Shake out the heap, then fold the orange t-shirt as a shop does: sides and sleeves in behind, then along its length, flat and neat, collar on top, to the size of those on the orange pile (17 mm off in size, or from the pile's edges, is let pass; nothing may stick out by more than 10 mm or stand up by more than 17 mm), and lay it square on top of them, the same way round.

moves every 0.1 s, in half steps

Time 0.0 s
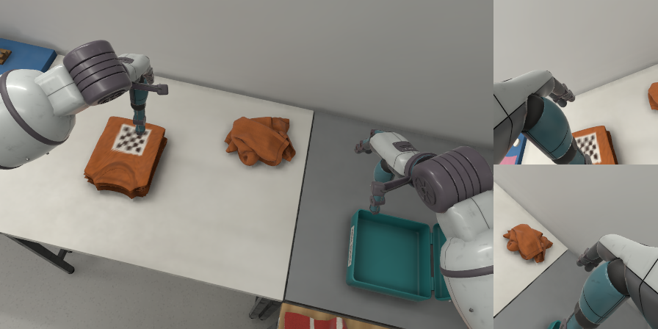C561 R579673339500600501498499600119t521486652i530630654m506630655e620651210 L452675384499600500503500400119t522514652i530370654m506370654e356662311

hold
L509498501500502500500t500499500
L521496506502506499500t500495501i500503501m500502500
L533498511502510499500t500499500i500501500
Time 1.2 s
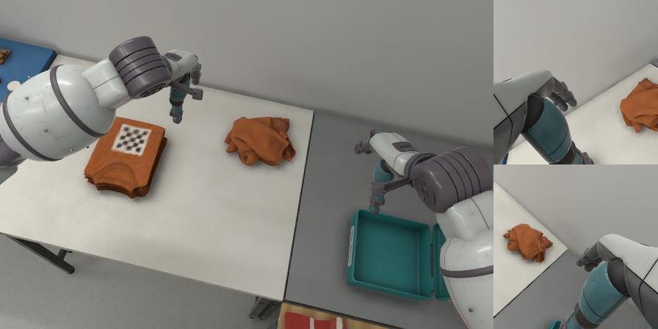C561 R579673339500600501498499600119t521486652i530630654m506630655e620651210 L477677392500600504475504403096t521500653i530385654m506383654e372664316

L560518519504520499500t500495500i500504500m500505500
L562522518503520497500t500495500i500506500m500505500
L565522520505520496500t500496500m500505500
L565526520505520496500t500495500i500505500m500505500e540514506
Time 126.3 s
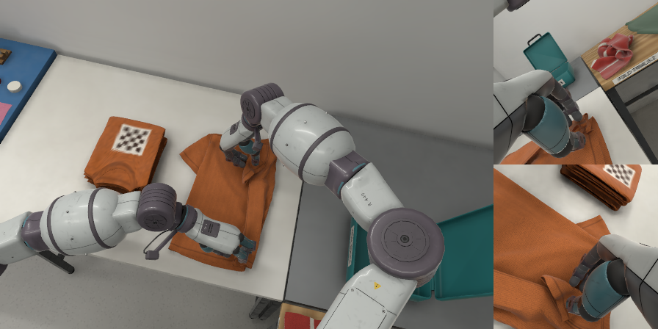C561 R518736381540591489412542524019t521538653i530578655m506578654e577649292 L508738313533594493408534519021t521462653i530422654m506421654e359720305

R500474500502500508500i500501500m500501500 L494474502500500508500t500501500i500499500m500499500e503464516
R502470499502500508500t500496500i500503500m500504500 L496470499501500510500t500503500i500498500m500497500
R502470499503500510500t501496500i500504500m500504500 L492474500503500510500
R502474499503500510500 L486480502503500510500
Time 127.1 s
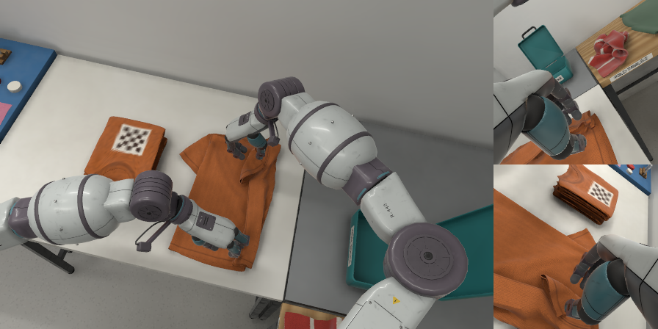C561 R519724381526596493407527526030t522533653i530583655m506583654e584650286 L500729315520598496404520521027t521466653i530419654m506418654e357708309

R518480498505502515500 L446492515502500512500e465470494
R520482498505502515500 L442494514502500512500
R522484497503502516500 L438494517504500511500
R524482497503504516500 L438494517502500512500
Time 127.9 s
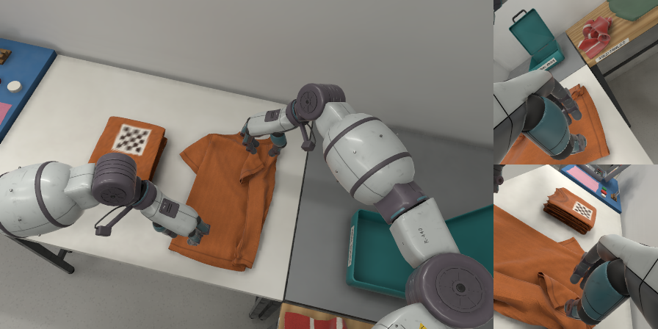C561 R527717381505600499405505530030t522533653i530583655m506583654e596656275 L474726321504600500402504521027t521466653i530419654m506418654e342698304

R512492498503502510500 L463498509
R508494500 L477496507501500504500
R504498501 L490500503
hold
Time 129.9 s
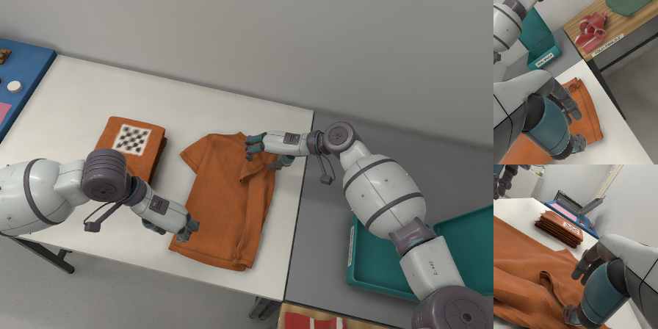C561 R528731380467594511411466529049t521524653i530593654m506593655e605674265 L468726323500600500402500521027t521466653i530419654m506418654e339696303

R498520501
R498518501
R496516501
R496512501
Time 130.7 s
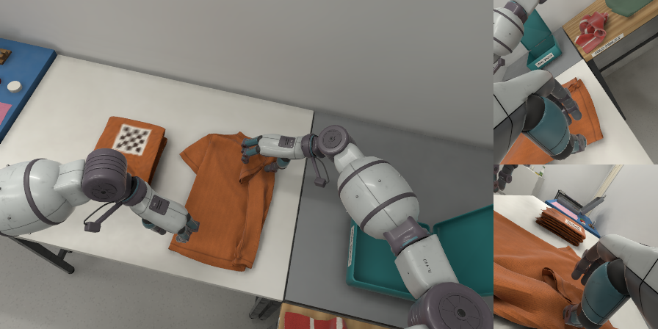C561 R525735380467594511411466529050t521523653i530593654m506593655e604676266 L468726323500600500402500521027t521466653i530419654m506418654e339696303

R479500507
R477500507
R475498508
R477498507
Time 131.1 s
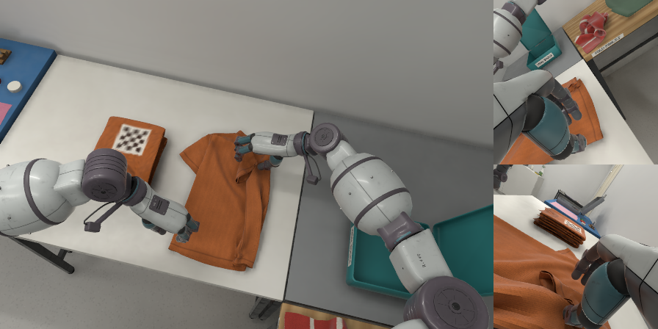C561 R520735382467594511411466529050t521523653i530593654m506593655e602675269 L468726323500600500402500521027t521466653i530419654m506418654e339696303

R477498507
R477498507
R477498507
R479498507
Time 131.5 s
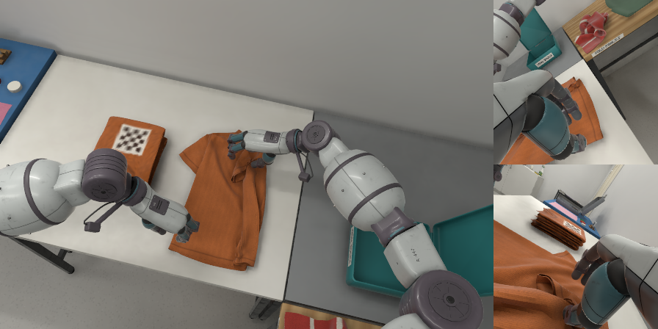C561 R515735383467594510411466529050t521523653i530593654m506593655e600675272 L468726323500600500402500521027t521466653i530419654m506418654e339696303

R479498507
R479496507
R477496507
R477498507
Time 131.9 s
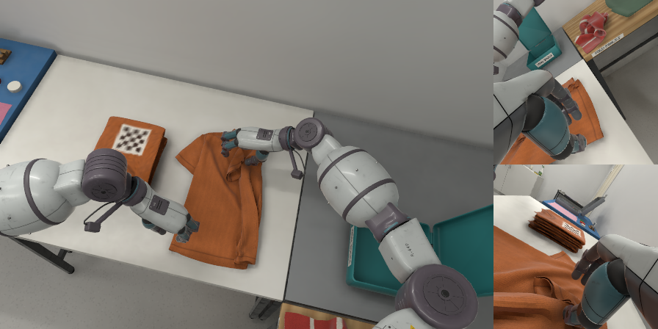C561 R510734385467594511411466529050t521523653i530593654m506593655e599674274 L468726323500600500402500521027t521466653i530419654m506418654e339696303

R477500507
R479500507
R479500507
R477502507
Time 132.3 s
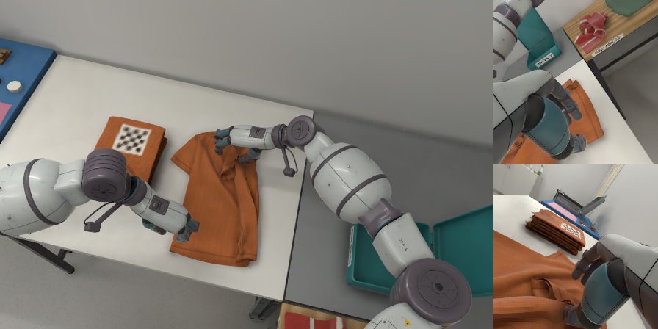C561 R506734386467594511411466529050t521523653i530593654m506593655e597674277 L468726323500600500402500521027t521466653i530419654m506418654e339696303

R477502507
R477502507
R479500507
R479500507
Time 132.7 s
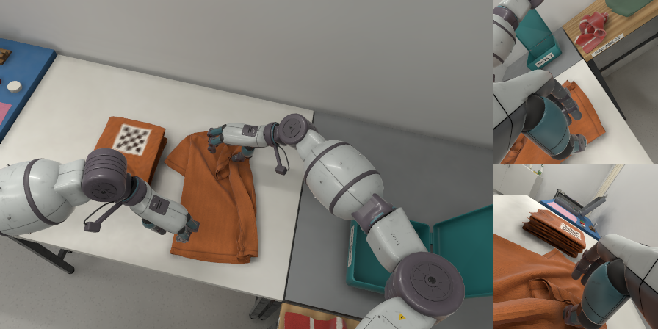C561 R501734388467594511411466529050t521523653i530593654m506593655e594674280 L468726323500600500402500521027t521466653i530419654m506418654e339696303

R479496507
R479488507
R481478506
R481468506
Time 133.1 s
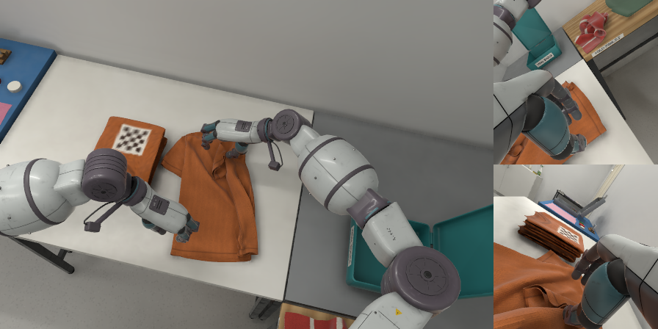C561 R496731389467594511411466529050t521523653i530593654m506593655e592672282 L468726323500600500402500521027t521466653i530419654m506418654e339696303

R483466505
R487470504
R492482502
R496494501
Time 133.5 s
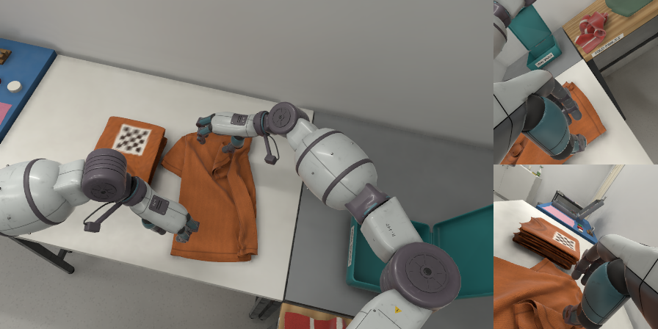C561 R494726390467594511411466529050t521523653i530593654m506593655e591669283 L468726323500600500402500521027t521466653i530419654m506418654e339696303

hold
hold
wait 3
R503496497499504498500 L508498500
R505494494499508498500t500501500i500499500m500499500 L518498498502498499500
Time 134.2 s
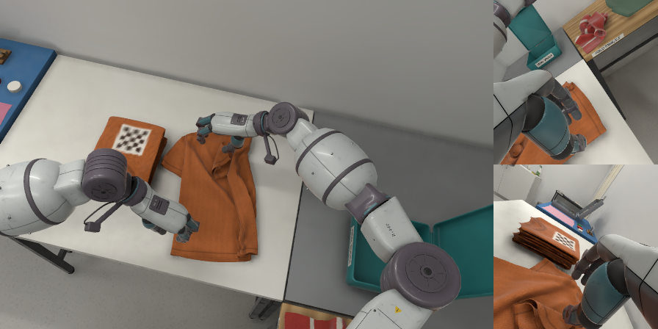C561 R494726390468594511411466530050t521523653i530593654m506593655e591669283 L469725323500600500402500521027t521466653i530419654m506418654e339696303

R504492492499512498500 L526498496504498501500
R503494491497512499500t500502500m500498500 L530498495504498501500
R503494491497514497500m500499500e510484486 L534498494506496498500
R505494490497516497500t501506500i500498500m500499500 L534500496506496498500
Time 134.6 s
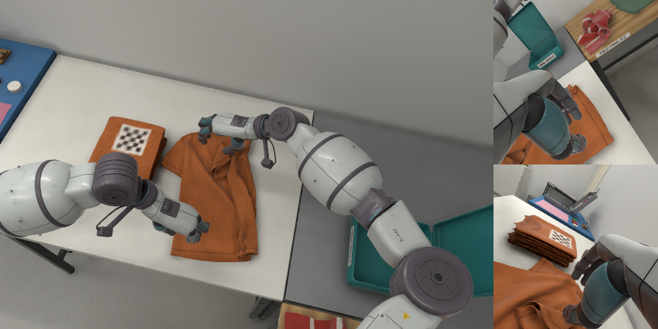C561 R495724388470595512413468537047t521524653i530592654m506592654e593665280 L474725322500600503402500519027t521466653i530419654m506418654e344696306

R505496488499516496500t500502500m500498500 L536500495506496498500e525490513
R505494488499516496500t500502500 L542500493506496498500
R507496487497518497500t500507499i500496500m500496500 L542504493506496500500
R507498487496518495500t500501500i500498500m500498500 L542504495506496500500
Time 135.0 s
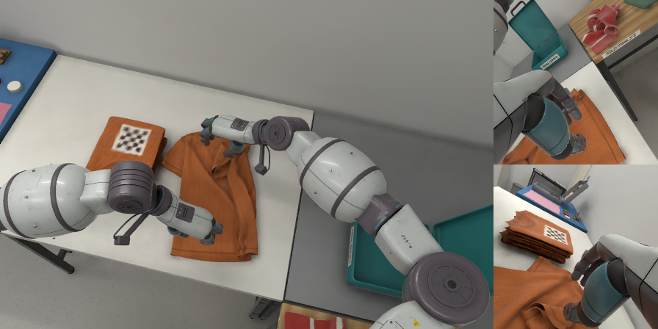C561 R496723386475596514419471551041t521529653i530590654m506589654e596659276 L484726321500600507401499516027t521466653i530419654m506418654e350694309

R507498487496518495500i500500501m500499500 L544504495508496498500
R505498488499520496500t500503500i500498500m500498500 L544504495508496498500
R507500487499520496500t500500501 L544506493506496498500
R506502486496518495500t500502500 L544506493506496498500e533494513
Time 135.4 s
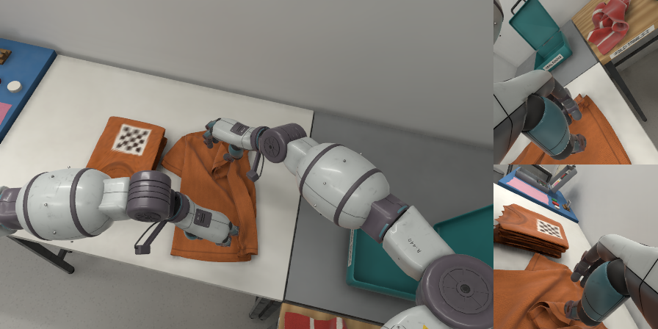C561 R498723383480597515426474562035t522532653i530587654m506587654e596649273 L494726320501599512401499512027t521466653i530419654m506418654e358694312

R505504488496518495500t500499500m500499500 L542508495508496498500
R503502489498518494500t500502499 L542508495508496498500
R503504489496518495500t500506499i500497500m500498500 L540510494506496498500
R505504488496516495500t500501500i500498500m500498500 L538508494506496498500
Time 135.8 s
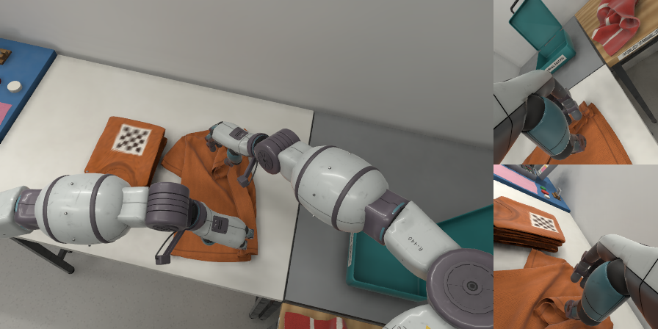C561 R499724380485598515435478573032t522533653i530586654m506585654e591635272 L503728319501599517400500509027t521466653i530419654m506418654e366694314

R505506490499516496500i500500501m500499500e462430499 L534508496506496500500
R506504492499514496500t500503500i500498500m500498500 L532510496506496500500
R506506492497512497500t500500501i500498500e452436507 L530510495506498498500
R505506494497512497500t500502500e452440507 L526508496504498499500
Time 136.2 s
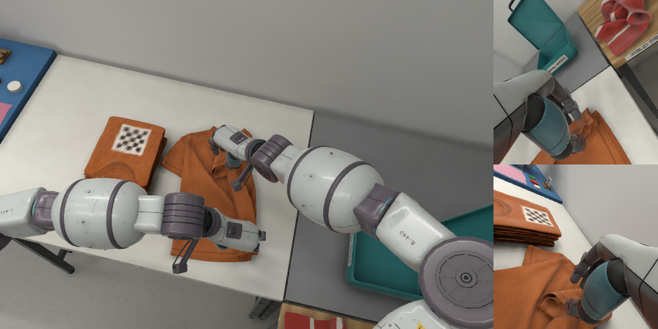C561 R500725378488598515442480579029t522535653i530584655m506583654e583621272 L510730319501598520400499507027t521466653i530419654m506418654e373694316

R503506495499510496500t500498500i500499500e464458505 L520508498504498499500
R503506495499506496500t500499500 L516508499
R501504497499504498500e488488502
Re494494502
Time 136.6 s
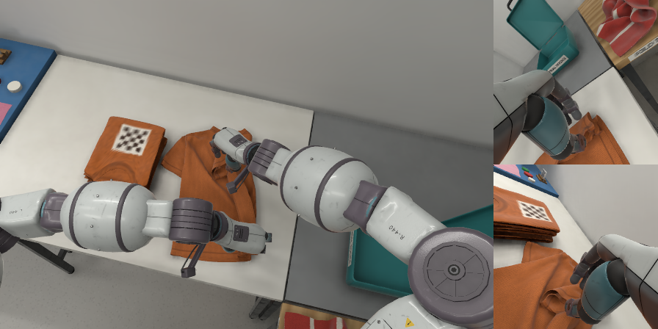C561 R501727377491598515446482583029t522534653i530582655m506582654e578615272 L514732318501597522400500506027t521466653i530419654m506418654e376695317

L499500498
hold
hold
hold
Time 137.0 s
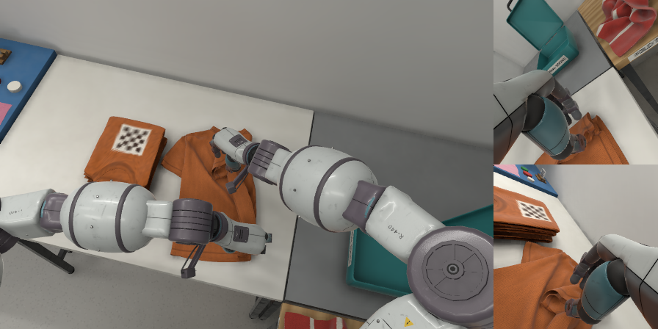C561 R501727377491598515447483583029t521534653i530582655m506582654e578615272 L514732318501597522400500506027t521466653i530419654m506418654e376695316

R501502504500494500500e517524501 L501500502500498500500
R499502504500486500500e541552498
R501506504498480501500e564590497 L503502501498500501500
R502504506501478502500 L502502499496500499500
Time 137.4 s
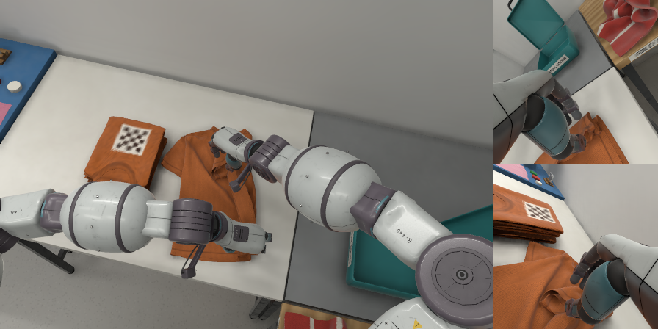C561 R500727378490599513439483578029t521534653i530582655m506582654e585625272 L514732318501598522400500505027t521466653i530419654m506418654e376695316

R505504509501476502500 L500502500
R503502510501472502500t500501500i500499500m500499500 L498500501498500501500
R500504508501470502500t500503500i500498500 L499500503496500501500
R503504510501470502500t500501500i500499500
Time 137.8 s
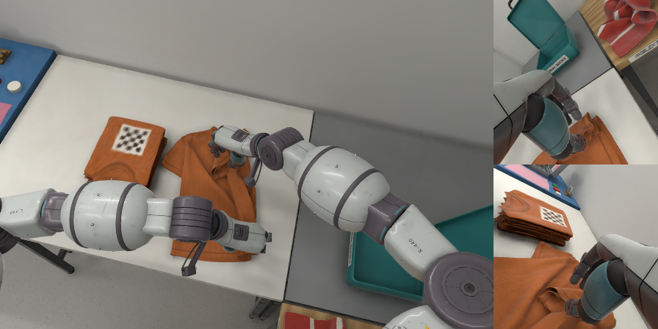C561 R501728380487598511425483564027t522535653i530581655m506582654e595646273 L514732318501598519400500505027t521466653i530419654m506418654e376695316

R504504511501468502500 L500502500496500499500
R502504512500468500500m500499500 L500502500
R502506512498466501500 L499502503496500501500
R499506511499466503500 L499502503496500501500
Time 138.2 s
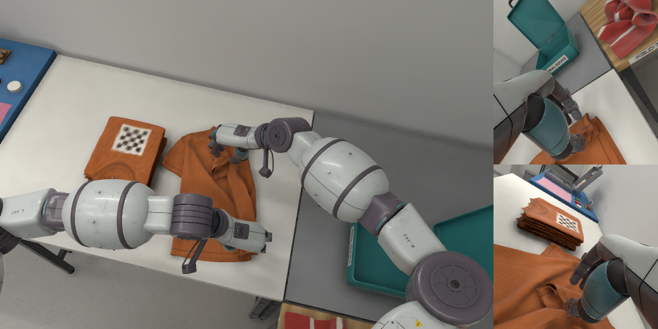C561 R502728382484598508412483544026t522535653i530581655m506581654e595658277 L514733318501599517400500505027t521466653i530419654m506418654e376696316

R502506512501466502500 L501502502496498499500
R502504512500464500500t500501500i500499500 L500502500496498499500
R502504512500464500500
R500504513498466501500 L498502501496500501500
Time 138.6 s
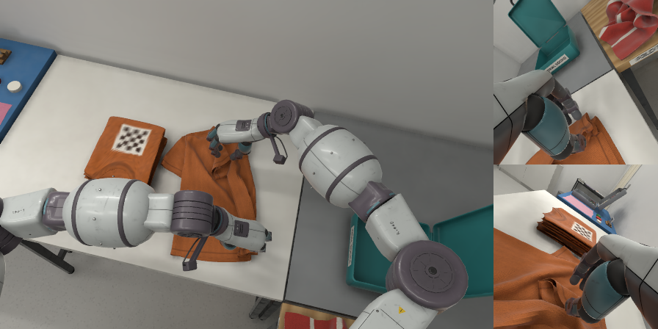C561 R502729384482598504403482519025t522535653i530580655m506581654e590665284 L514733318501599514400500504027t521466653i530419654m506418654e376697316

R500504513498466501500
R500506513500466500500m500499500 L500502500496500499500e498496501
R502506512500466500500 L500502500496500499500
R501504510499468498500 L501502502496500499500
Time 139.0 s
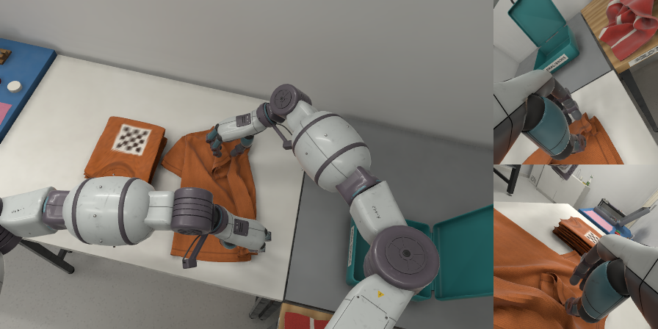C561 R502730387480598499402480493024t522536653i530580655m506580654e582669292 L513733318500599511400500504027t521466653i530419654m506418654e376696316

R499504511499470498500 L501502502
R499504511497472499500t500501500i500499500 L500502500496500501500
R501504510499472498500
R501504510499474498500 L500500500497500499500
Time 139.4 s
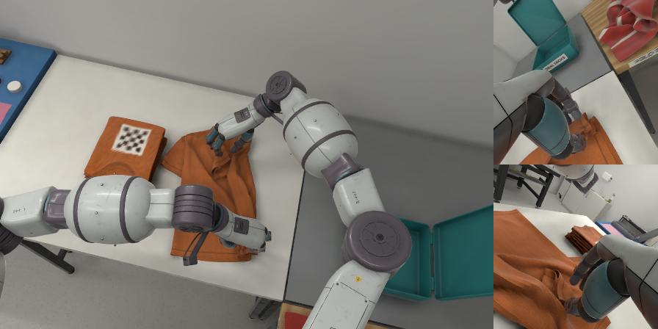C561 R502731389481598495406480472023t522536653i530579655m506580654e572671300 L514734318500600509400500504027t521466653i530419654m506418654e376697316

R500504508499478498500 L500500500497498499500
R500504506499480498500 L499502503
R499508504499486498500 L500506500498500501500
R501516502499494498500 L500512500
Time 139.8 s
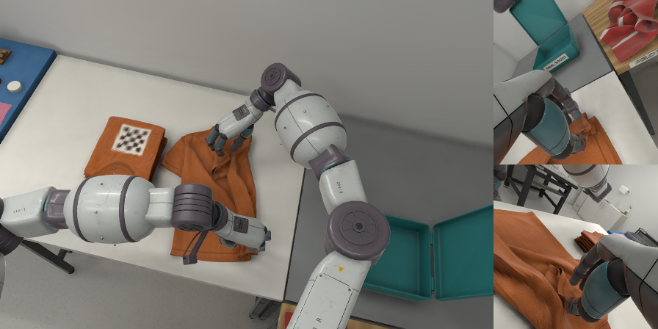C561 R502732390482598492411480458023t522537653i530579655m506580654e565672305 L513734319500600507400500503027t521466653i530419654m506418654e376698316

R500522500499496498500 L500514500498500501500
R502522499 L500516500
R500520500500498500500 L500514500498500501500
R500516500500498500500t500501500i500499500m500499500 L500510500t501498500m500501500
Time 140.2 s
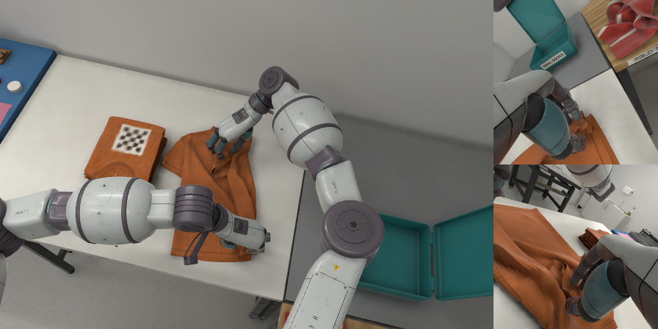C561 R503737390483598491412481456023t522537653i530579655m506580654e564675305 L513738318500600506400500503027t521466653i530419654m506418654e376700316

R498510501t500502500 L501506502m500500501
R496502499t500508498i500495499m500498499 Lt501494499i500503500m500501500
Rt501515496i500491497m500496498 L502500499t500498500i500502500m500502500
R497498497t502521494i500487496m500493498 Lt500496500i500504500m500506499
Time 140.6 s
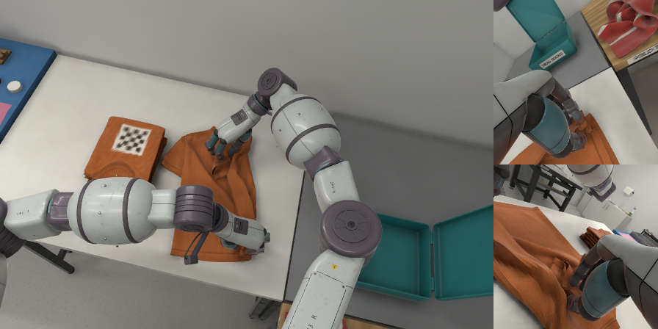C561 R502738390483598491412481456011t522544652i530574653m506578653e563675306 L514738319500600505400500503022t522462653i530421654m506419655e376700316

R497498497t502519493i500488496m500493498 Li500504500m500505500
Rt501513495i500491497m500495499 Lt500497500i500504500m500505500
R496500499t501513495i499489497m500496499 Lt500496500i500504500m500504500
R496500499 Lt500493498i500504499m500502499
